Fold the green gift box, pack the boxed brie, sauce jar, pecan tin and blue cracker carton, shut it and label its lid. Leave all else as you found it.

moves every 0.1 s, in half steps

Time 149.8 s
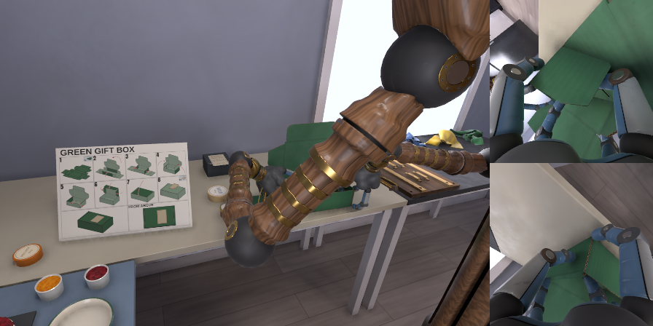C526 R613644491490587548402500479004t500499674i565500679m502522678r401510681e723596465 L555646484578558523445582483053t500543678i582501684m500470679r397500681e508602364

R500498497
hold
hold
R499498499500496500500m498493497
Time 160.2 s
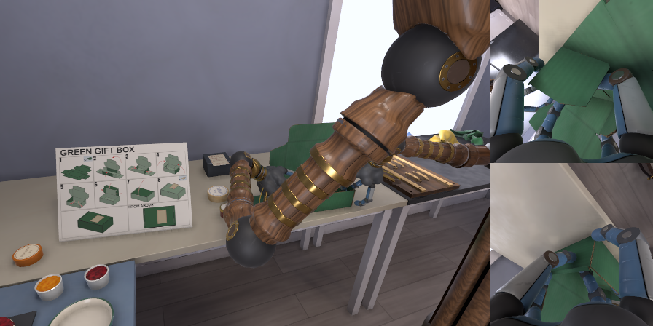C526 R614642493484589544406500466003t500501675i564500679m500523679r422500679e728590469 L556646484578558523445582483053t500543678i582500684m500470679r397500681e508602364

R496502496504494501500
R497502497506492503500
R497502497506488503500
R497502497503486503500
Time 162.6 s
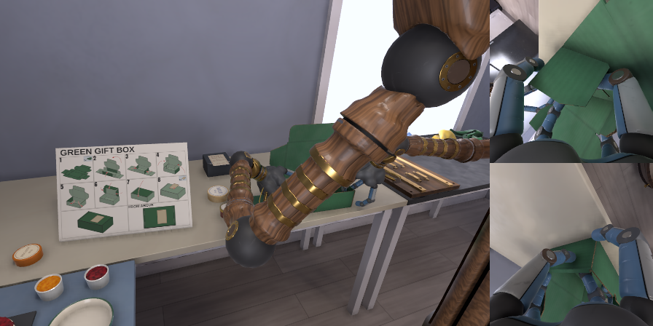C526 R614643493478589540412499452003t500499674i564500679m498522679r420500677e734584472 L556646484578558523445582483053t500543678i582500684m500470679r397500681e508602364

R499518496490500493500t500510493r512503500
R499522496490500493500t500510492m502486493r513503502
R500526494487500493500
R500530494486500491500
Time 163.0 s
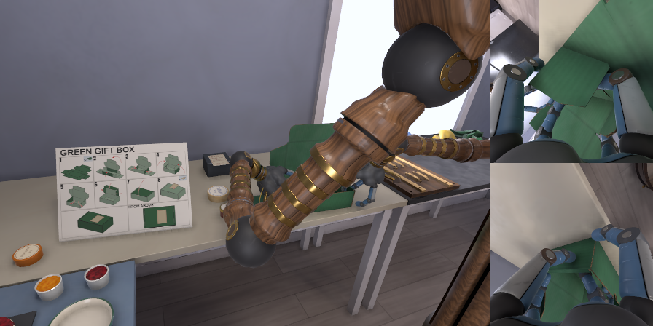C526 R614643493479589540412499453003t500498674i564500679m498521679r418500677e733584473 L556646484578558523445582483053t500543678i582500684m500470679r397500681e508602364

R501532496484500490500r508501504
R501532496r507501504
R500532497
Rr507501504
Rr509502503
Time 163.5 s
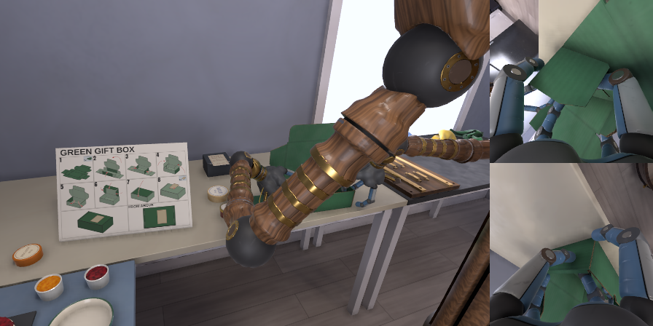C526 R614644492479589540411500454003t500498673i564500679m496521679r415500678e733585473 L556646484578558523445582483053t500543678i582500684m500470679r397500681e508602364

Rr512502503
Rt500516487m504490498r514501500
Rt500518486m504485493r519501501
R500530497
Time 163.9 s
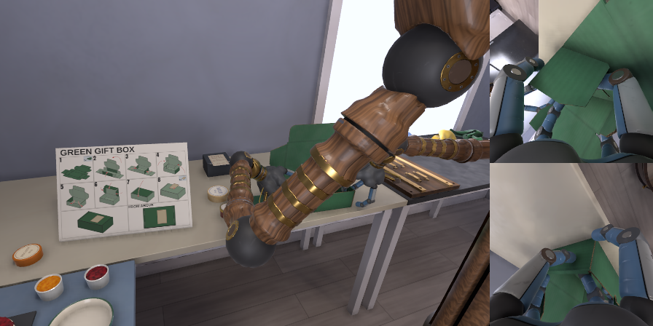C526 R614644492479589540412500453002t500500672i564500679m496521680r413500677e732584473 L556646484578558523445582483053t500543678i582500684m500470679r397500681e508602364

Rr519501500
Rr519500501
hold
Rr518499501
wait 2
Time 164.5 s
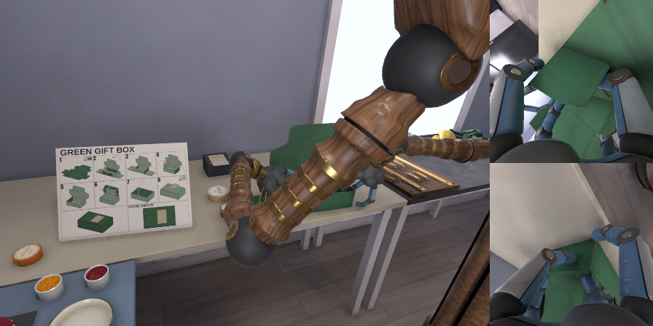C526 R614644493479590539412500453002t500500672i564500679m496522680r413500676e733584473 L556646484578558523445582483053t500543678i582500684m500470679r397500681e508602364

hold
R499530496483502491500
R499530496482502490500
R499532496480502489500
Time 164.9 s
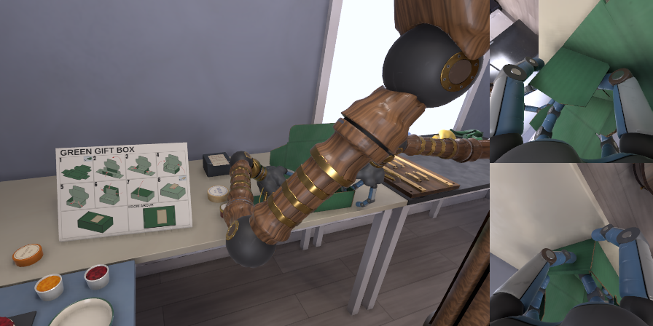C526 R614644492480590538411499454002t500500672i564500679m496522680r413501675e732584473 L556646484578558523445582483053t500543678i582500684m500470679r397500681e508602364

R499534496479502487500
R500534494476502487500
R500536494475502486500r509499504
R500538494473502484500r507497505
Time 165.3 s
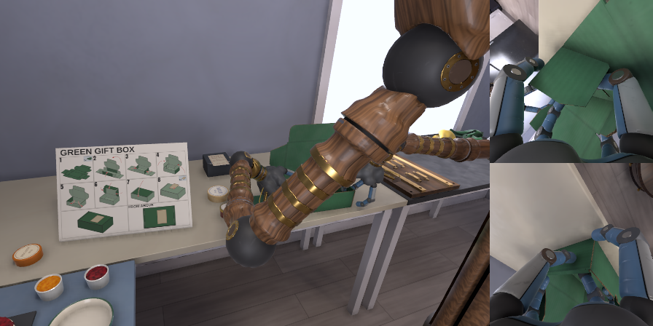C526 R614644492481591536411500455003t500500673i564500679m496522680r411502674e731585473 L556646484578558523445582483053t500543678i582500684m500470679r397500681e508602364

R500540494470502484500r507496505
R499542496470500484500r508495505
R499542496470500484500
hold
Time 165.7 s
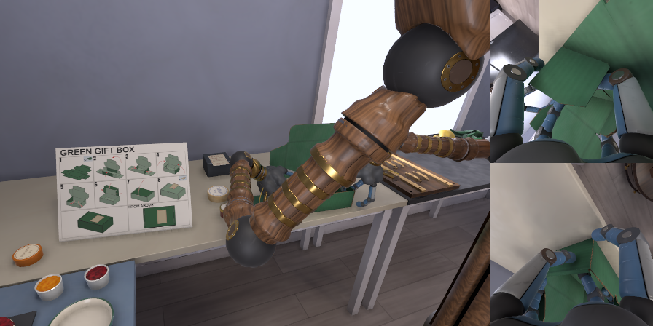C526 R614644492482592534411500455002t500500673i564500679m495522680r405500675e730585474 L556646484578558523445582483053t500543678i582500684m500470679r397500681e508602364

hold
R500538497476500487500
R500534497480500489500
R500528497486500491500
R500522497490498496500
